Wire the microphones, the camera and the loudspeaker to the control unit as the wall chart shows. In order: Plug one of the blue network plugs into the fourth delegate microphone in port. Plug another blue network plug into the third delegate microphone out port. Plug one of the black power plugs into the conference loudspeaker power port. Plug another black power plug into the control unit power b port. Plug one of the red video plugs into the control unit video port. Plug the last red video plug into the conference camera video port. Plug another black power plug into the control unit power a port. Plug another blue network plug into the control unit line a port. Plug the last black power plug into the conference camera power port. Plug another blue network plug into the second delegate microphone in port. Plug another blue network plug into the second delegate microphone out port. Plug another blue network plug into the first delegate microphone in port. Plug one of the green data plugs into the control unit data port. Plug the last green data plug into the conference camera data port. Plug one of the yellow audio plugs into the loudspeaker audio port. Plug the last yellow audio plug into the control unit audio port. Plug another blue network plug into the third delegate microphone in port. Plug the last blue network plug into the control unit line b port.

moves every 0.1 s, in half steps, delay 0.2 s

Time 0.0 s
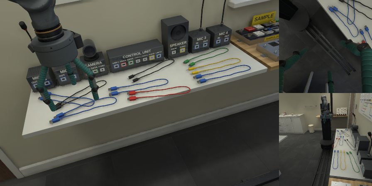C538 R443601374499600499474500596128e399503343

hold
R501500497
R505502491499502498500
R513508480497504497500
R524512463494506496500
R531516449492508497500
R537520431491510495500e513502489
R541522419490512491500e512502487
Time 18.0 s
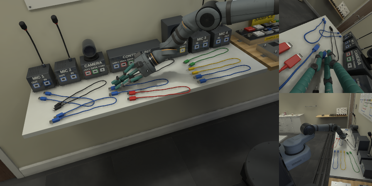C538 R462647457412545486455411493019e561570448

R587448519500534500500e535412454
R590454520499536498500e544426448
R592454521499536498500
R592456521500536500500
R591454524500538500500
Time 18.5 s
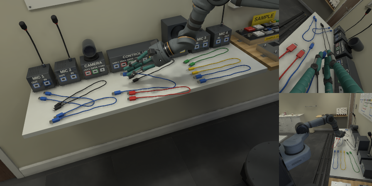C538 R484633462412545512455411506019e571546437

R589456523500538500500
R585456520500536500500
R579460520500532500500
R563470518500526500500
R546478512500520500500
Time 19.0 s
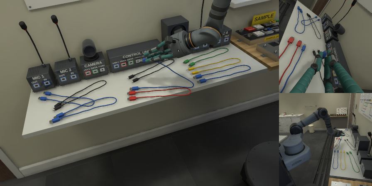C538 R508621467420545539460411520019e582531426

R524488506499512498500
hold
hold
hold
hold
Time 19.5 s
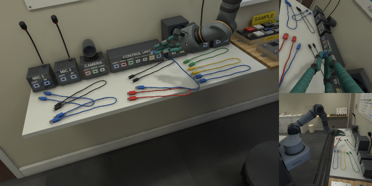C538 R514618469424546547461411524019e584528423

B499500500
B493495500
B483485501
R503498503501500502500 B472475501
B463469502
B457464502
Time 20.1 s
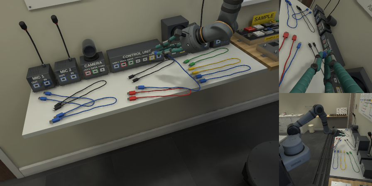C538 R519618470424546547461411524019e592528425

B454461502
B455462502
B460466502
R499500498 B468473501
B477481501
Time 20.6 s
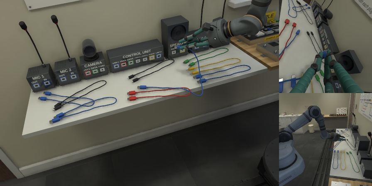C538 R552618478423545546462411524019e622528433

B488491501
hold
hold
hold
hold
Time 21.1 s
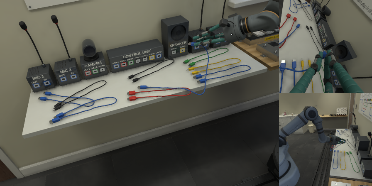C538 R559618480423545546461411523019e630528435

hold
hold
hold
hold
hold
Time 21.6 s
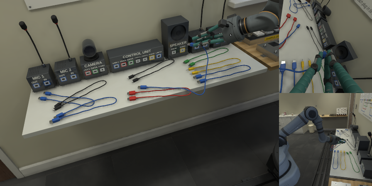C538 R559618480424545546461411523019e629528434

R525512514500510500500
R552524527500522500500
R571532538500530500500
R580536544500534500500
R583540547500536500500
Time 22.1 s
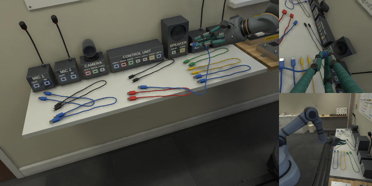C538 R566621484429545553464411527019e630531435

R585540546500538500500
R582538545502538499500
R583538547502538499500
R586540548500538500500
R583540547500536500500
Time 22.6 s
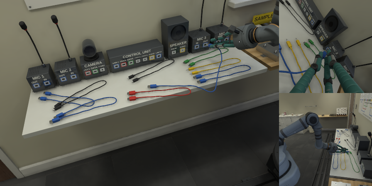C538 R588632496450545574475411537019e631540437

R574538546500534500500
R564536548499530498500
R536532546499518498500
R509524539500508500500
R498514522
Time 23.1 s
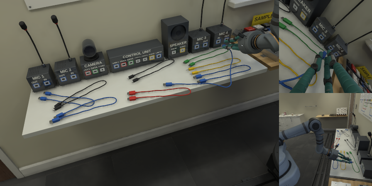C538 R608642509474545585487411543019e631550443

hold
hold
hold
hold
hold
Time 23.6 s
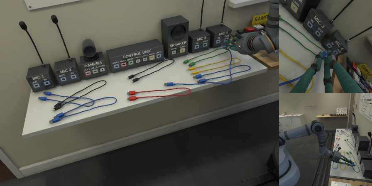C538 R608644513476545586488411543019e631552445

hold
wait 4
R495498526501502497500
R491498547500502496500
R490500551500502496500
R491498542
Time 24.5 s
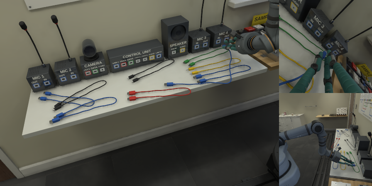C538 R608644516477545586487411543019e630552447

R490498530
R494500522
R497500514
hold
hold
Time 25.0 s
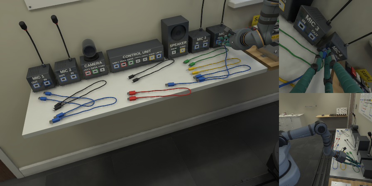C538 R606644525478545586486411543019e630553452

hold
R498500512
R495500519
R493500524
R492500529
R494500524
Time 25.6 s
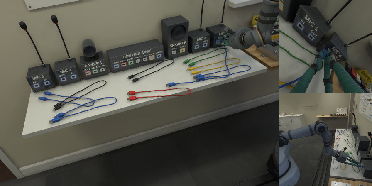C538 R605644527478546586486411544019e629553453

R495500519
R497500510
R500500500
R501500497
hold
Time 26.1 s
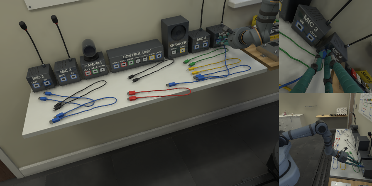C538 R605644527478546586486411544019e630552453

hold
R502498499500500500510
R501498497500500500508
hold
hold
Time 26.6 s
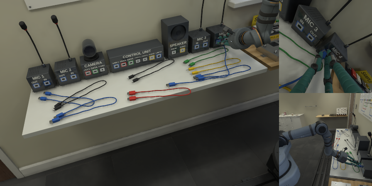C538 R605644527478545586486411543024e630553453

R500502500
hold
hold
hold
hold
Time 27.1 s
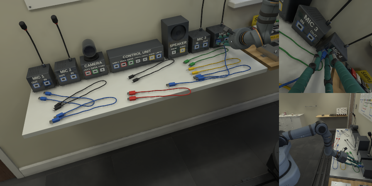C538 R605644526478545586486411543027e630553452

hold
R501478487500498500500
R496458469500494500500
R475460448500484500500
R453474435500474500500
R439484427500468500500
R436490426500466500500
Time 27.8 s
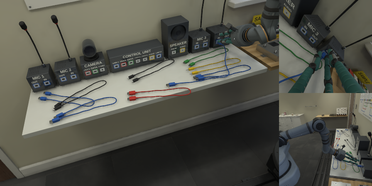C538 R600637516468545583481411541027e631545446

R435496425500464500500
R435498425500464500500
R435500425499466503500
R435500425499464503500
R437502424500464500500
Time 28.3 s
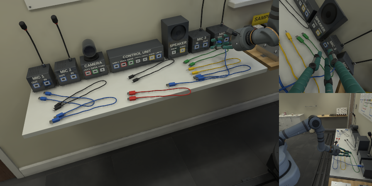C538 R584635498445545570470411534027e630543439

R437500424500464500500
R435500423498464501500
R436500426498464501500
R436502426498464501500
R438508426500464500500
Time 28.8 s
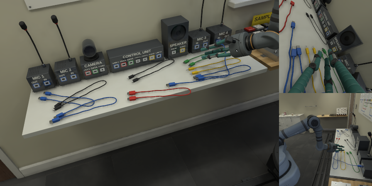C538 R567635477425545549461411524027e628543436

R438514426500464500500
R438520430498466501500
R441530438498470501500
R448538450498474501500
R463540472500484500500
